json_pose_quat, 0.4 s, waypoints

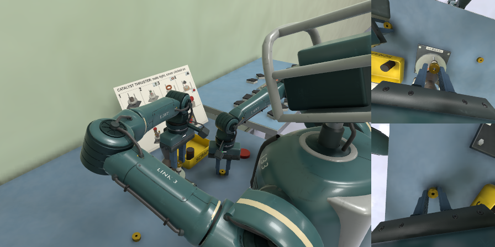R 357 -185 17, 0 1 -100, 85 53 0, 23. L 420 -6 141, 1 1 -100, -1 100 1, 27. Base. Camera -29 497 672, 55 -67 -50, -77 -64 0
{"right": {"position": [0.357, -0.185, 0.017], "rotation": [0.001, -0.487, -0.874, -0.002], "gripper": 0.023}, "left": {"position": [0.420, -0.006, 0.141], "rotation": [0.004, -0.006, 1.000, 0.003], "gripper": 0.027}, "base": [0.000, 0.000, 0.000]}

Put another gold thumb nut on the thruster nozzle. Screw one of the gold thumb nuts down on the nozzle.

{"right": {"position": [0.358, -0.188, 0.069], "rotation": [0.001, -0.364, -0.931, -0.002], "gripper": 0.014}, "left": {"position": [0.416, 0.003, 0.138], "rotation": [0.001, -0.006, 1.000, -0.001]}}
